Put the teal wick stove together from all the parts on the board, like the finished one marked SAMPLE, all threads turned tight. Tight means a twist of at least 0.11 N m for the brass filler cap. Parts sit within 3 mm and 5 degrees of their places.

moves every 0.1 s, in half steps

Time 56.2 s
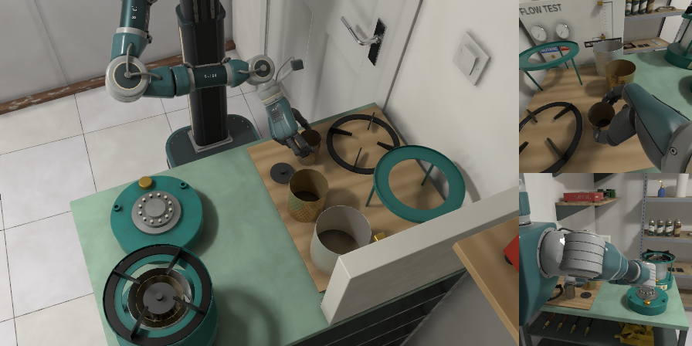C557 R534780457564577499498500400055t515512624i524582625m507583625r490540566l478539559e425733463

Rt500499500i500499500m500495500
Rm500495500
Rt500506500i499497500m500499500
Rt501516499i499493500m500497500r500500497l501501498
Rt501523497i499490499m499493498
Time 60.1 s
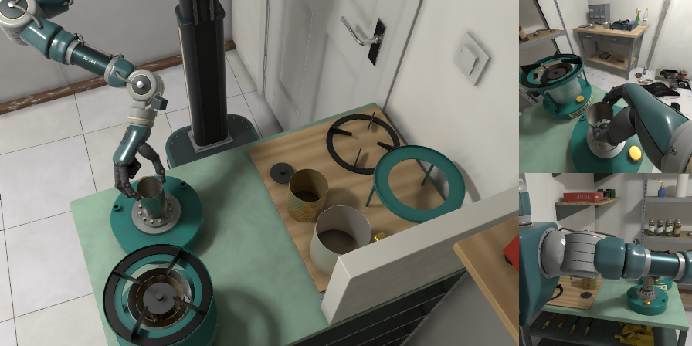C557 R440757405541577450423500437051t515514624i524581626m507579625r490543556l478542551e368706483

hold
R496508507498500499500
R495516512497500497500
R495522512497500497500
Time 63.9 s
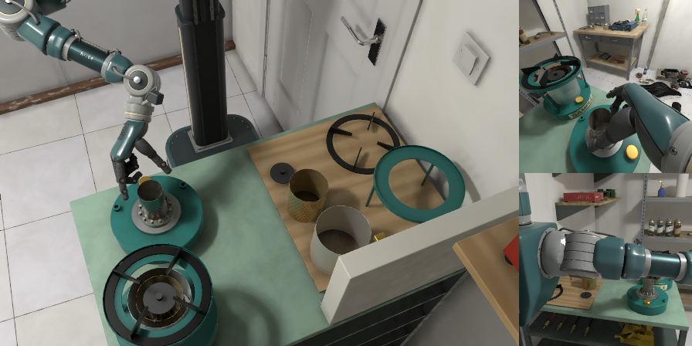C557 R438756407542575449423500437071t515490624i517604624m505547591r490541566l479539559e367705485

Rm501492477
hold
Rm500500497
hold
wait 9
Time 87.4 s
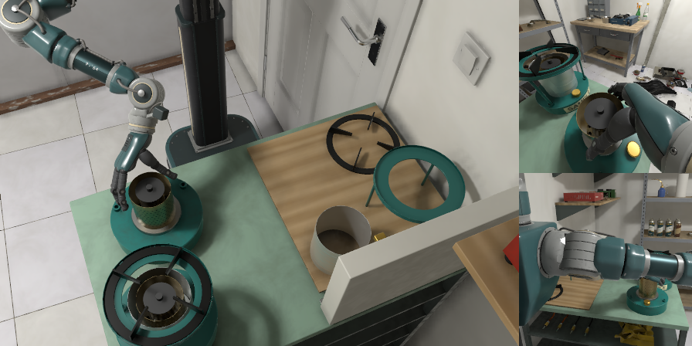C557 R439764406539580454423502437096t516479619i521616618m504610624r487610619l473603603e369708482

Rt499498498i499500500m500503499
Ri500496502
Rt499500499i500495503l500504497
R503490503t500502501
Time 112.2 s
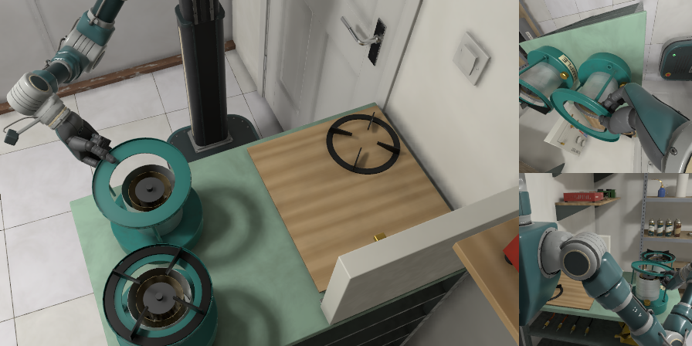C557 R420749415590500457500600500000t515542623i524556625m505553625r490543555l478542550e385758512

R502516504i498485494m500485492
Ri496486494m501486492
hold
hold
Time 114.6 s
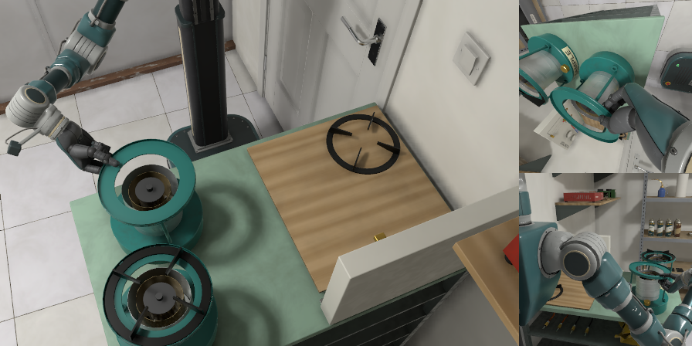C557 R421751415595496470501600490000t516542624i523555625m504553625r490543555l478542550e386758511

Rt498523489i498482491
Ri496485493
R502498504497500500500t498525489i494488495
R505498504492498504500
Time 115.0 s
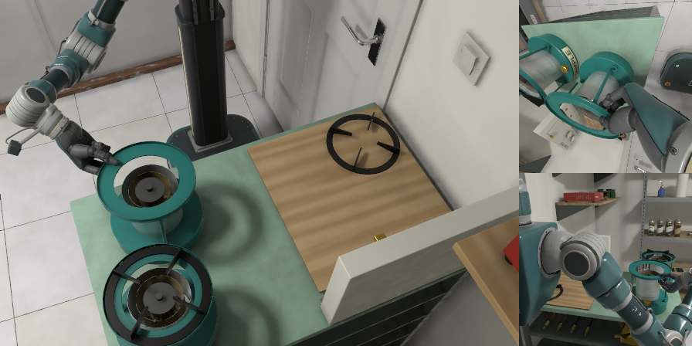C557 R421752415595497470500599489000t513541624i526554625m504553625r490543555l478542550e386758511

R505500504491496505500t501525489i494487494
Ri494484492
hold
Ri497482491
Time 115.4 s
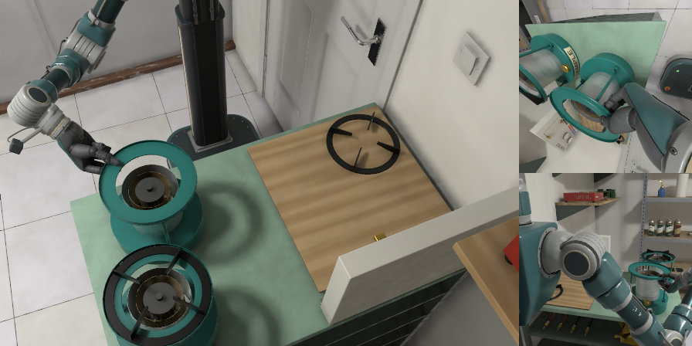C557 R421752415596498472498599486000t513541623i519555625m504553624r490543555l478542550e386758511

hold
hold
R500494503
R502492501496498499500
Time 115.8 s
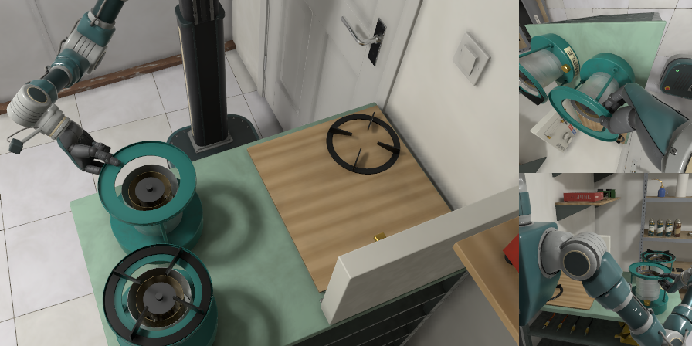C557 R421752415596498472498599486000t514541624i521555625m504553624r490543555l478542550e386758511

R500494500494498501500
R500496500494498501500
hold
hold
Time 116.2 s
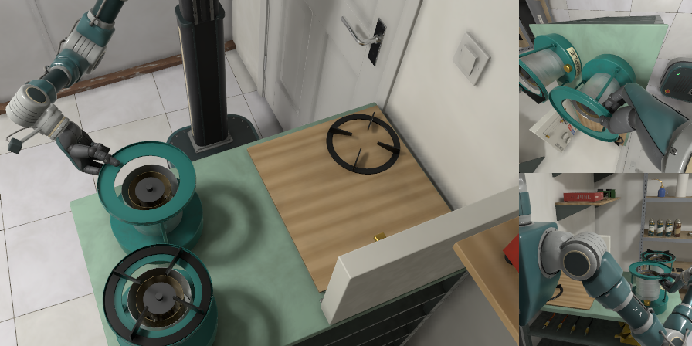C557 R421751415596499473497599484000t514541624i521555625m504553624r490543555l478542550e385758510

hold
R503500503t500523490
R503502503498498496500
R502506504
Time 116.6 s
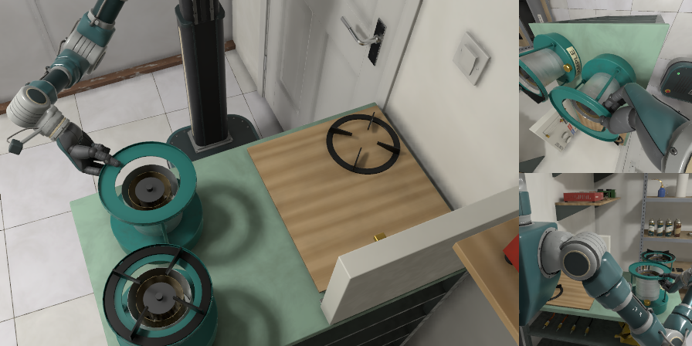C557 R421752415596498474498599484000t514541624i521555625m504553624r490543555l478542550e386758510

R502506504
R502506504
R502506504
hold
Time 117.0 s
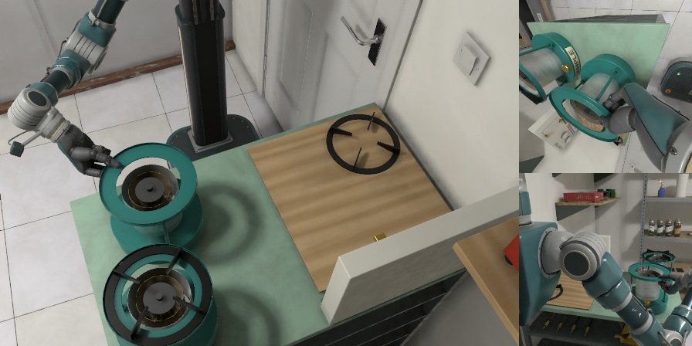C557 R421754415596498474498599483000t514541624i521555625m504553624r490543555l478542550e386759511

hold
hold
R502502501
R502508501t499523490i498481491
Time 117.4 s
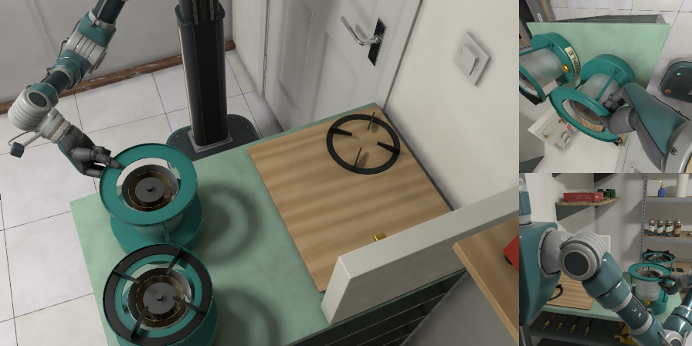C557 R421755415596498474498599484000t514541624i521555625m504553624r490543555l478542550e386759511

hold
R502500504
Rt498524489i497482491
hold
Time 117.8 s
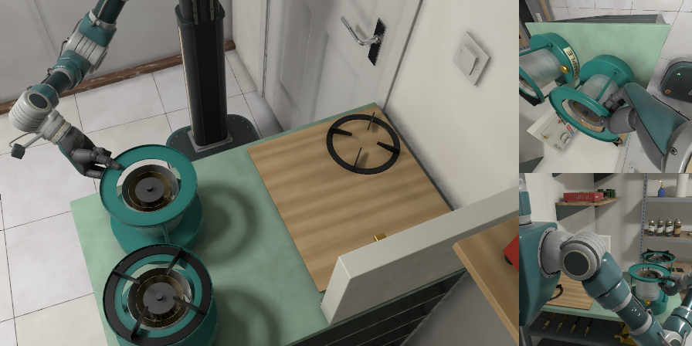C557 R421755415596498474498599484000t513541624i517554624m504553624r490543555l478542550e386759511

hold
R502498504500500500500t500512495i504490496m501492496
Rt501500500i503499500m500499500
Rt500499500i502501500m500501500
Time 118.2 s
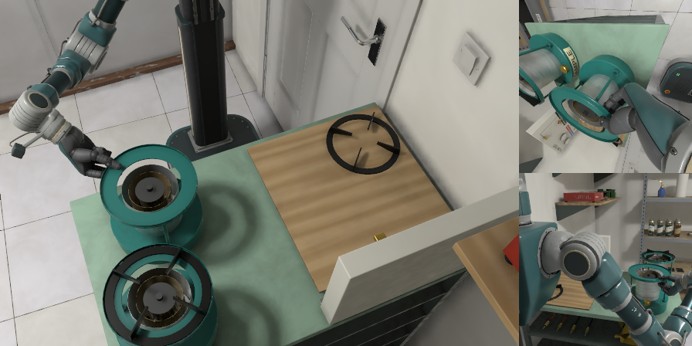C557 R421755415596498474497599484000t514539624i520555625m504553625r490543555l478542550e386759511

Rt499499500i500502500m500502500
Rt499499500i500502500m500502500
Rt500498500i500502500m500502500
Rt501490500i501510500m500510500r500499504l500499503
R500500503t501485500i502515500m501515500r500499503
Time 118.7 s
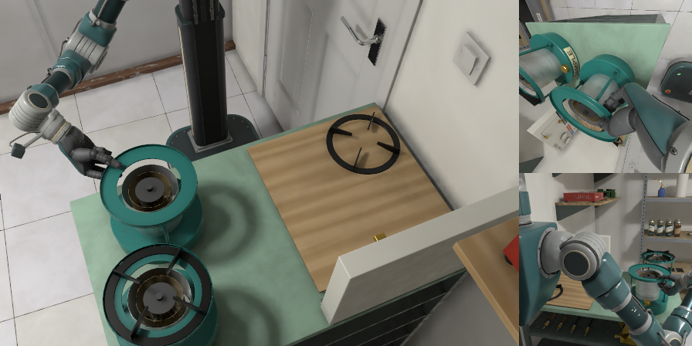C557 R421755415596498474498599484014t514533624i520563625m504561625r490542558l478541552e386759511

Rt501484500i503515500m501516500r500498507l501498506
Ri503508500m502510500r500499504l501499503
hold
Rr500500502l500500502
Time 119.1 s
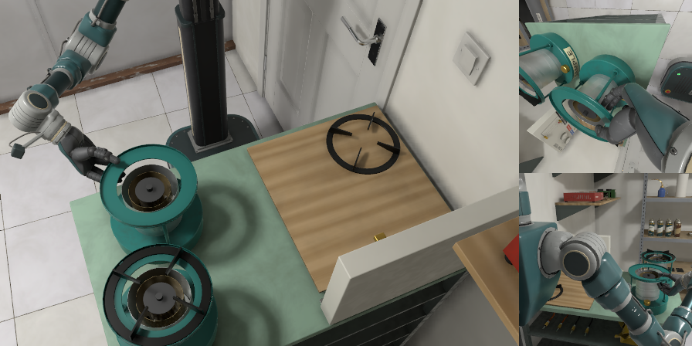C557 R421755415596498474498599484039t514520624i523574625m506574625r490541563l479540556e386759511

hold
Rr500500502
R495498506499506502500r500500502l500500502
R481498510499518502500
R468498517500530500500
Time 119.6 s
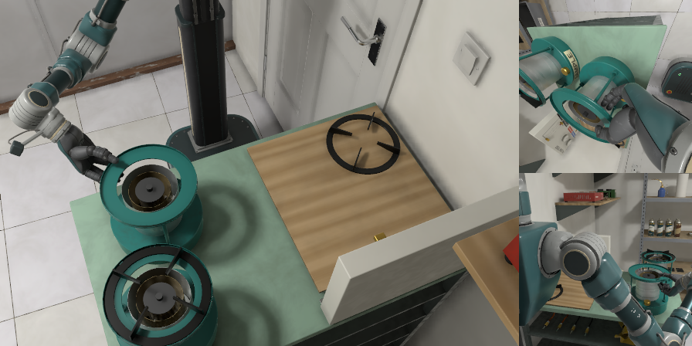C557 R419755415595498469496599483039t514520624i523574625m506574625r490541565l478539559e386760514

R461498522500536500500r500499501
R462500521500536500500
R469500516500532500500
R481500510500524500500
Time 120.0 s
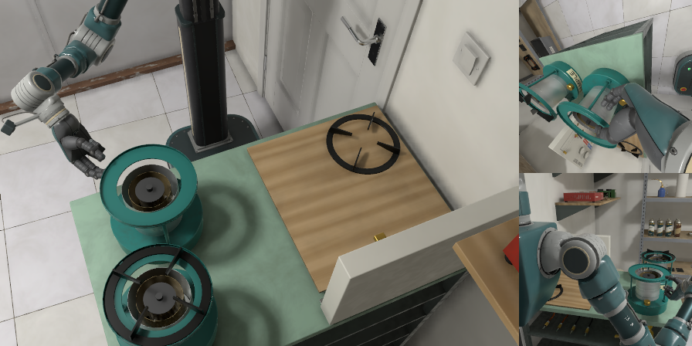C557 R411755418585498447493599485039t514520624i523574625m506574625r490540566l478540559e388764524

R492498506
hold
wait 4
R503500503
hold
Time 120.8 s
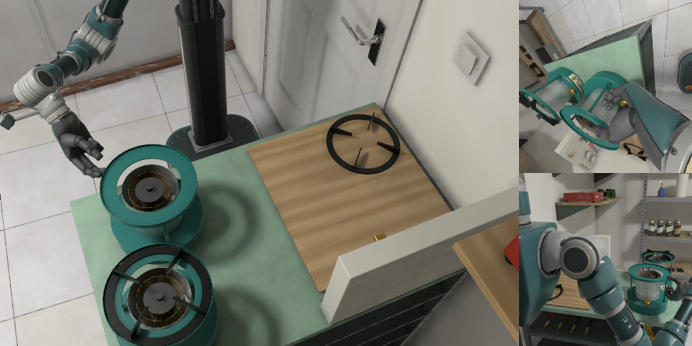C557 R410756418582498443492599485039t514520624i523574625m506574625r490540566l478540559e389764526

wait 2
Rt500499501i500502501
Rt501492502i499509502m499491496
Rt501481502i496520502m499478480
Rt500474499i494522499m500472461
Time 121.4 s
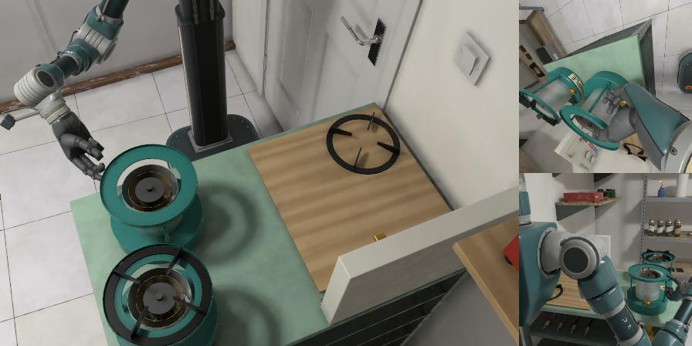C557 R410756418582498443492599485052t515506626i521590628m505556611r490540566l478540559e389765526

Rt500477497i494519497m501481457
Ri495512497m501493473
Ri498506498
Rm500500497
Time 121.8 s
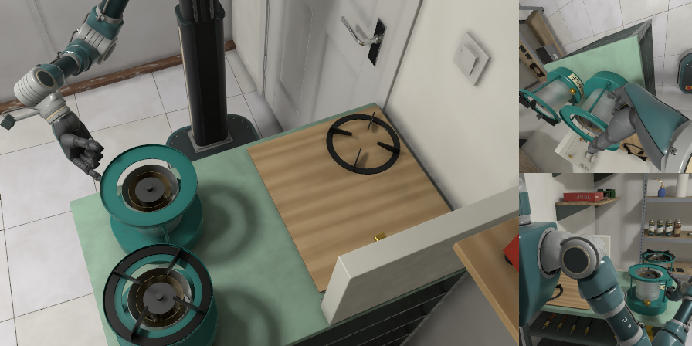C557 R410756418582498443492599485070t515488623i515603625m506544576r490540566l478540559e389765526

hold
R508502512494494501500t500505501i499496500
R519506531483486502500t500511501i499490500
R537512553470474502500t500513501i500490500
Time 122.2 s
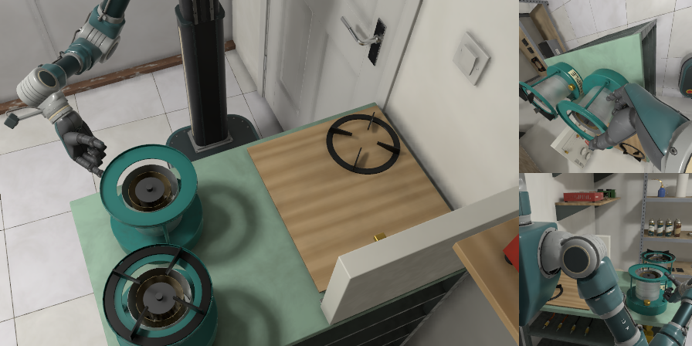C557 R413757422585495448493597478058t515496624i515594626m506544575r490540566l478540559e390765528

R559516569461464504500t500513500i500493499
R579520570454458506500t500512500i500492499
R594524562452456508500t500513500i500488500
R604524549454456509500t500513500i500488500
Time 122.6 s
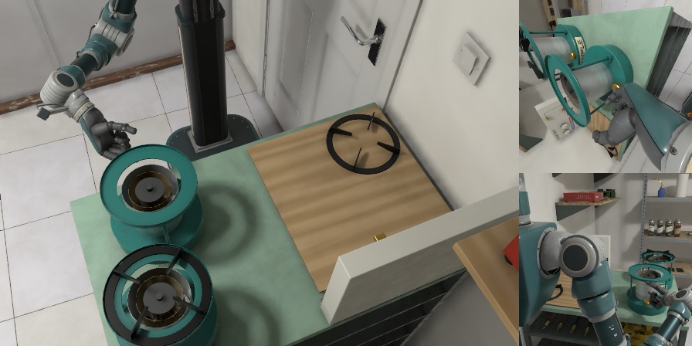C557 R429761436597487478500585448036t515512624i515582625m506544575r490540566l478540559e398770539

R610522539456458510500t500511500i500488500e544518510
R615520530458460510500t500509500i500488500e542516496
R617520524461462512500t500508500i500490500e537514486
R618520520463462511500t500507500i500495500e533510478
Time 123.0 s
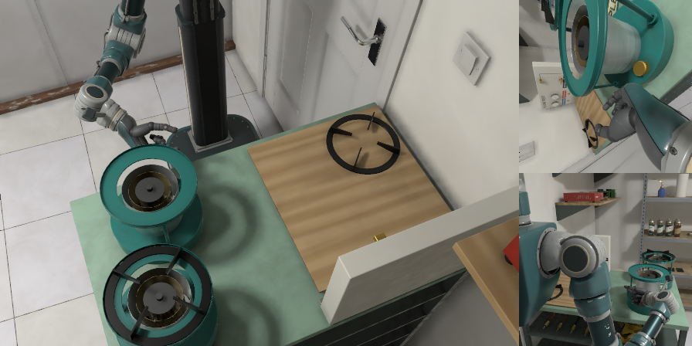C557 R453765443599492509512567427018t515523624i515568625m506544575r490540566l478540559e406773540

R619518515463462511500t500503500i500497500
R621518514463464511500t500499500
R620518511464464512500t501505499i501492499m500500498r500500499l501500499e507500457
R620518511466464511500t500502500i500499500m500500499r500501500l501500500e506498448
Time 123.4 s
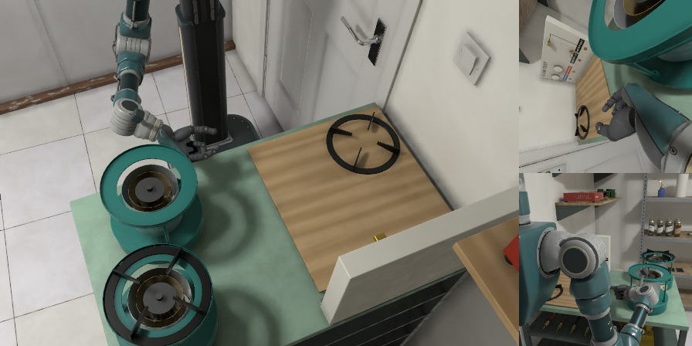C557 R477770447594505535528549417012t515527624i516563625m506544574r490540566l479540559e412775533

R620518508466464511500t500505499i500496499r500500499
R623516511464466509500t499499500i499503500m500500501r500500501
R625514512463464511500t500499500
R625514512463464511500e531490427
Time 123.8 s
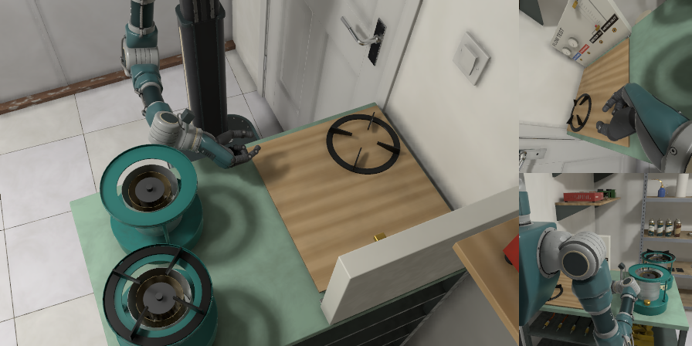C557 R501774449581522554547530417012t515528624i515565625m506544574r490540566l479540559e419775521

R623516511463464511500e535486423
R622516512464464509500e539480421
R624514513462462508500e547474417
R625514515461462510500e548464410
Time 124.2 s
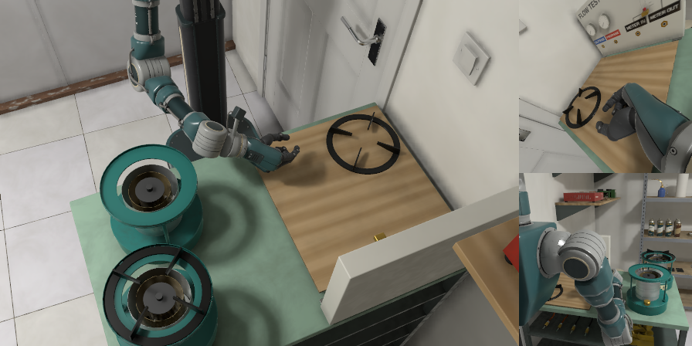C557 R526778452563542565567512427012t515527624i515566625m506544574r490540567l479540559e427771505

R624516516461464510500e558456410
R623514518463464511500e564446410
R618514517464464509500e577442421
R604512512468468507500e587448444
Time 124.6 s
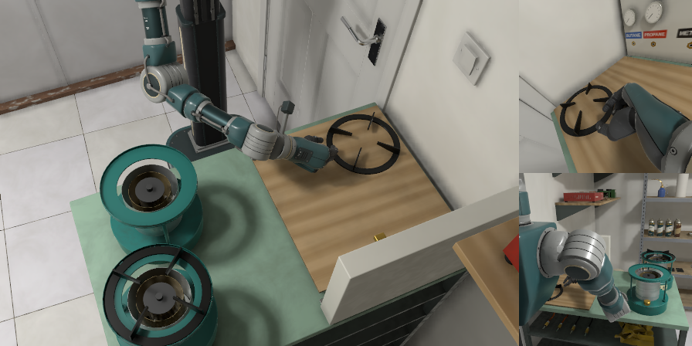C557 R549783455542563566584501446012t515527624i515566625m506544574r490540567l479540559e440761487

R585510513474476507500
R571508511479480506500
R564506511481482505500
R559506510483482504500
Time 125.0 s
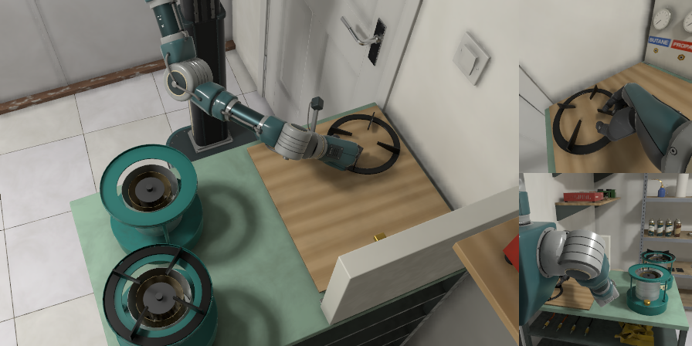C557 R563785456530574561591497459012t515527624i515566625m506544574r490540567l479540559e457753483

R552506509483484504500e558456483
R538504508489490504500e540462483
R517502504493496502500
R503500503
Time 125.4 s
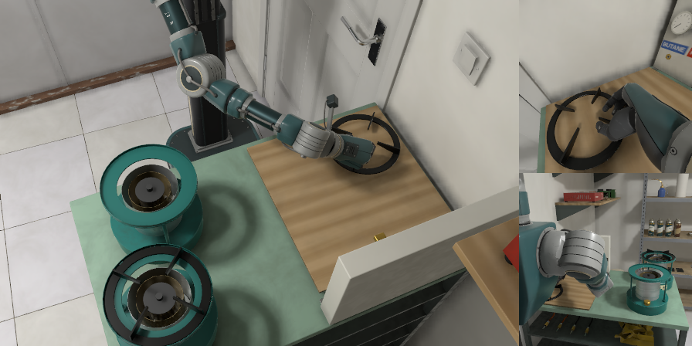C557 R569786457524578558594497465012t515527624i515566625m506544574r490540567l479540559e465746480

hold
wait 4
R499500502
hold
hold
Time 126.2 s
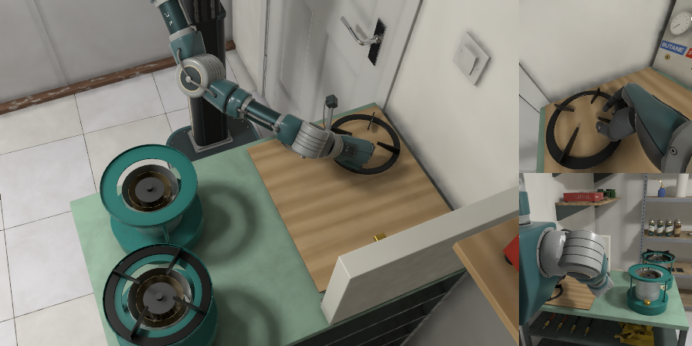C557 R569786457524578558594497465012t515527624i515566625m506544574r490540567l479540559e465746480

hold
R506516505500502500500e508494499
R511532506501502498500e514490499
R509538505e515488497
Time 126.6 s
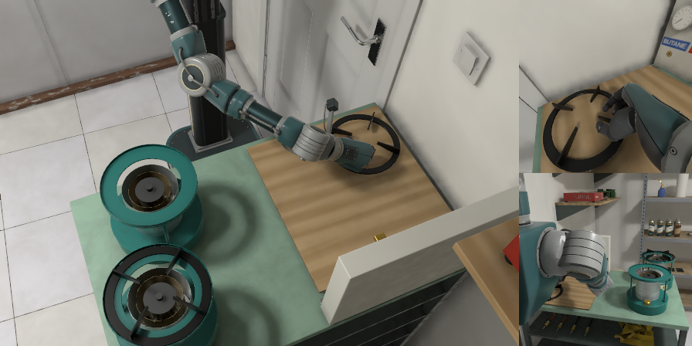C557 R570790457525578558593496464012t515527624i515566625m506544574r490540567l479540559e466745480

R504532501e513490497
R502518501e508494499
Re506496499
hold
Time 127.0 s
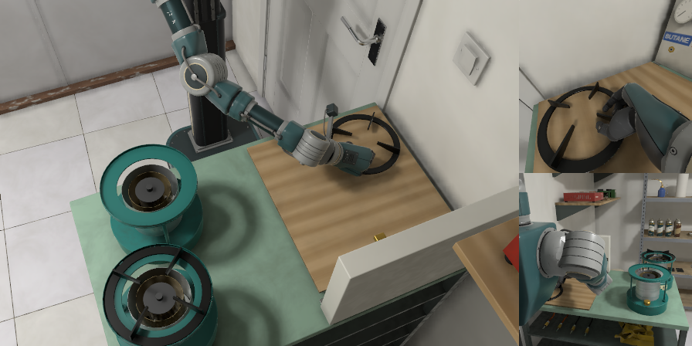C557 R570794457525577558593496464012t515527624i515566625m506544574r490540567l479540559e467744480

Rt500502500i500498500
Rt500504500i500496500
hold
Rt500504500i501496500
Rt500503500i501496500
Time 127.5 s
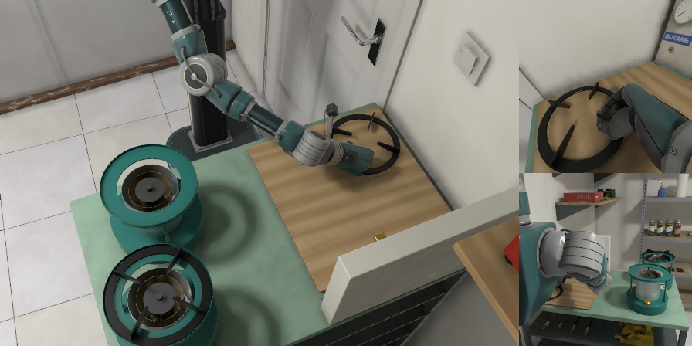C557 R570794457525578558593496464007t515531624i515562625m506544574r490540567l479540559e467744480

Rt500503500i501496500
Rt500503500i500496500
Rt500503500i500496500
Rt500503500i500496500
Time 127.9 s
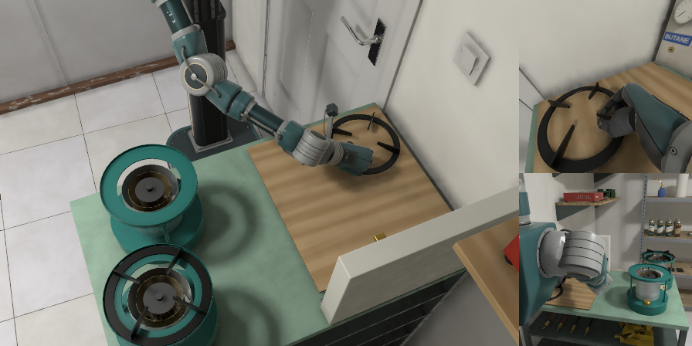C557 R570794457525577558593496464000t515535624i516557625m506544574r490540567l479540559e467744480

Rt499504500i500496500
Ri501495500
Rt500504500i500501500
R499500504t500501500i500497499r500500499
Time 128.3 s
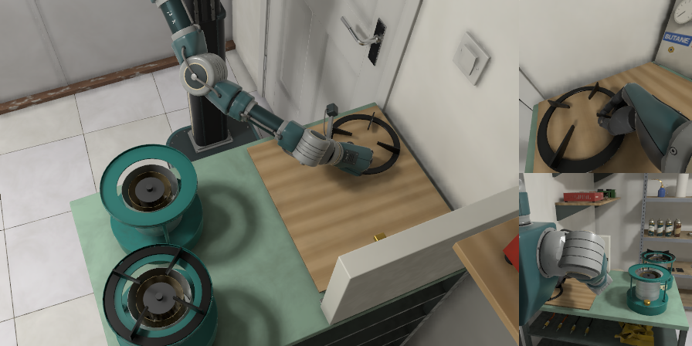C557 R571794457525577558593496464000t515538624i516555626m506544574r490540567l479540559e467744480

Rt501511496i502486495m500500498r500500498l500500499
Rt503522490i505475488m500500497r500500497l500500497
Rt504528486i507469483m500500497r500500497
Rm500500497r500500497l501500498
Rt503528486i506471484m500500497r500500497l501501498
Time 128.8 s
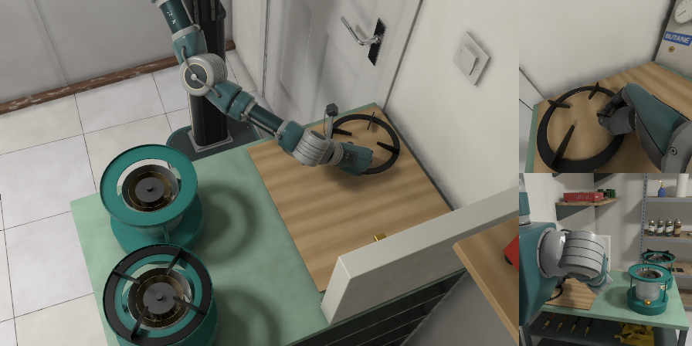C557 R570794457525577558593496464000t515540624i517552625m506544571r490540563l479540556e467744480

Rm500500497r500500497l500500498
Rm500500497r500500497l500500498
Rm500500497r500500497l500500498
hold
Rm500500497r500501498l500501498
hold
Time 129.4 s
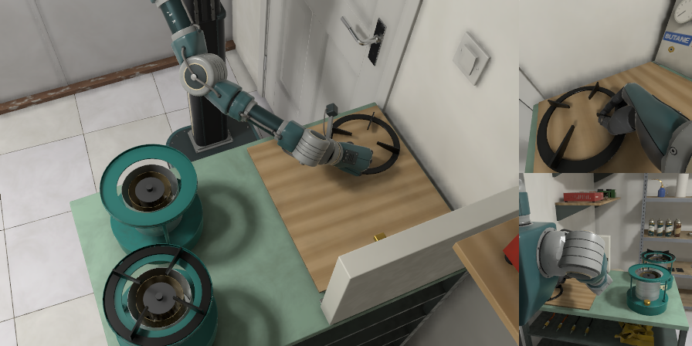C557 R570794457526577558593496464000t515540624i517552625m506544565r491540558l479541552e467744480

hold
R500496503m500501498r499501499l500501499
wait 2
R496472502500506500500t504528486r500502499e477494484
R490444500500514500500e450494469
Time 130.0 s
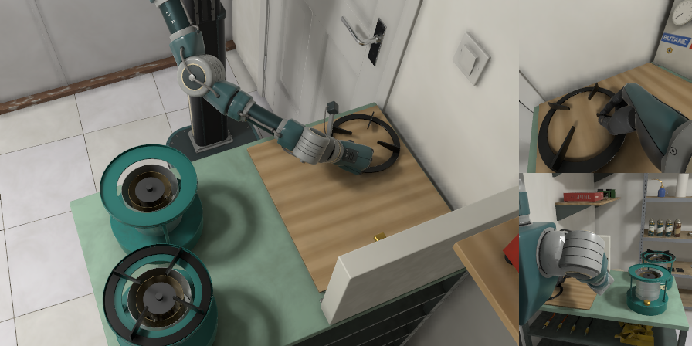C557 R570791457527578557592496461000t515540624i517552625m506545563r490542556l478542551e465744479

R475420495500522500500e425494462
R459408493501526498500
R436408484503530497500
R415420477503532497500e392506484
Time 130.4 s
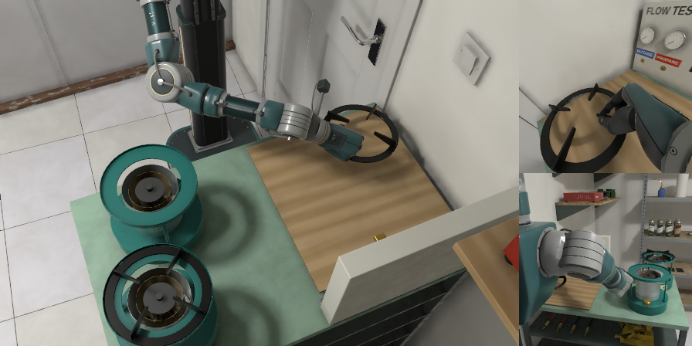C557 R561774454538577551583495445000t515540624i517552625m506545563r490543556l478542551e447743471

R399438472503532497500e389508494
R394450472504530498500e389504500
R390456470504528498500e391496504
R390458470503528497500e394492509
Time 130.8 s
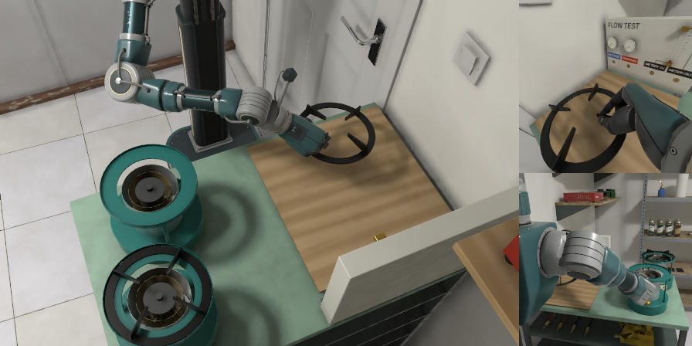C557 R539764447549576542569495428000t515540624i517552625m506545563r490543556l478542551e424744471

R390458470503528497500
R390458470504528498500
R392458468504526498500
R392460468503526497500
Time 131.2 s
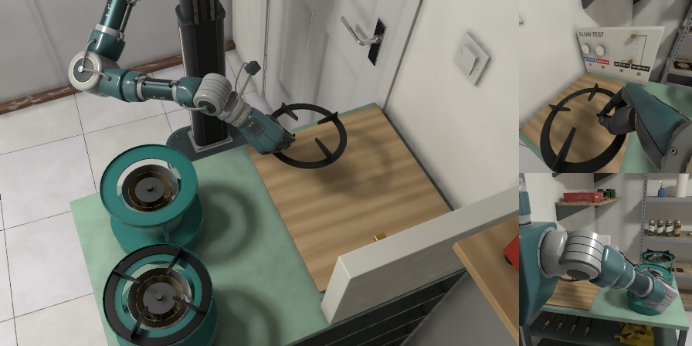C557 R517756440558575532554495416000t515540624i517552625m506545563r490543556l478542551e403741474

R390460470503528497500
R390458470503528497500
R390458470501528498500
R392458468501528498500e412442534
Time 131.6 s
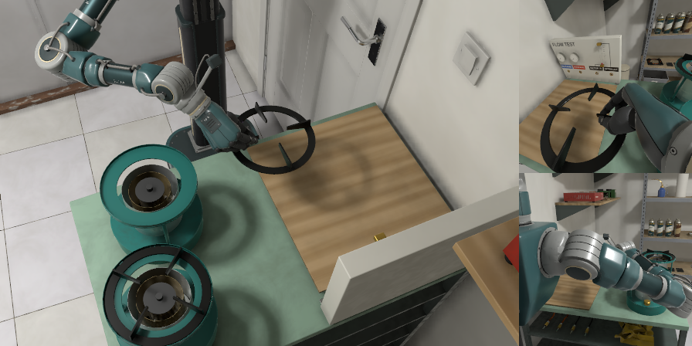C557 R495747432564574521536495407000t515540624i517552625m506545563r490543556l478542551e384734481

R392458468501528498500e416432537
R392458468503528497500
R392460471503528497500
R392460471501528498500
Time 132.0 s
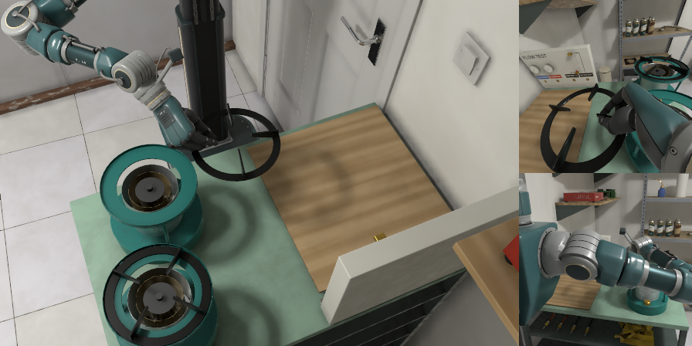C557 R473739425568572508516496401000t515540624i517552625m506545563r490543556l478542551e368719489

R392458471501528498500
R393458469501528498500
R393458469503528497500
R392460471501528498500
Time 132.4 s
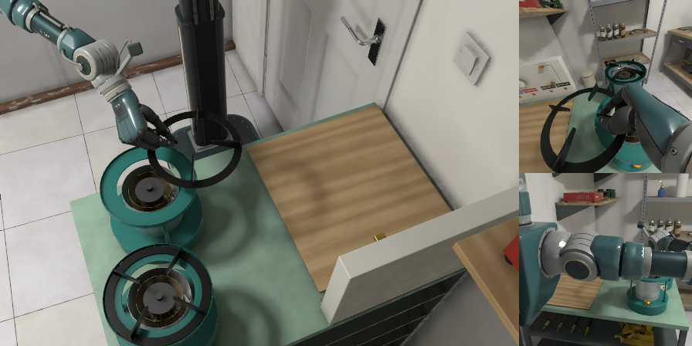C557 R450731418570572495497497400000t515540624i517552625m506545563r490543556l478542551e357696498

R390470470501532498500e485368547
R394488472501536498500
R412526477501538496500
R439558486503536497500
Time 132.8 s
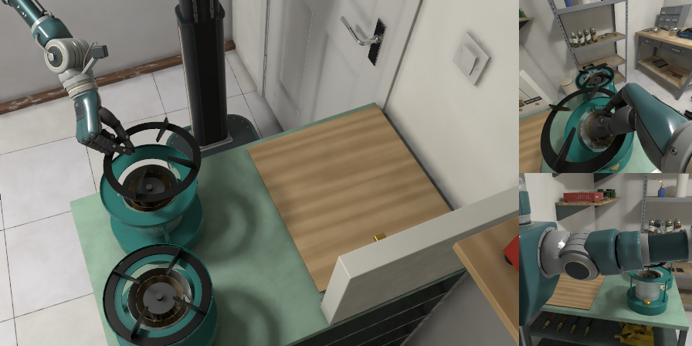C557 R430732411568571479472498404000t515540624i517552625m506545563r490543556l478542551e354677506

R471568494501526498500
R492552501500518500500
R503530505
hold
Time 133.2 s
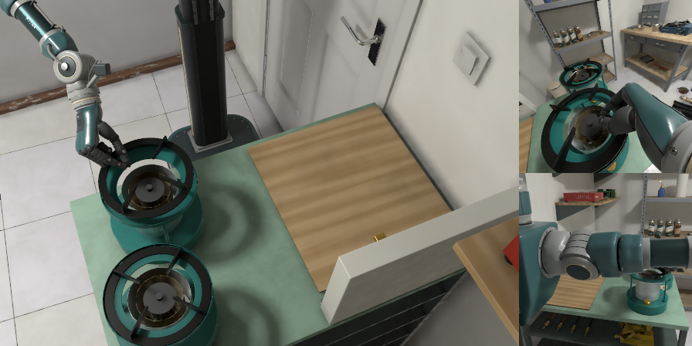C557 R428742410565571472462499408000t515540624i517552625m506545563r490543556l478542551e354683505

R502498504498500499500
R500496503
hold
R502500501
